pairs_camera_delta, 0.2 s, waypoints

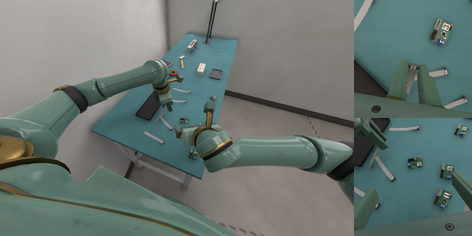R 59 32 451, -12 -18 98, 99 -13 10, 110. L -37 -54 596, 19 54 82, 25 78 -58, 16. Camera 527, 0 -60 -80

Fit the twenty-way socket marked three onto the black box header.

R: position x=+0 y=+0 z=+0 | L: position x=+11 y=-21 z=-18 rotation rx=-0.5 ry=+8.7 rz=+13.3 grip=-16
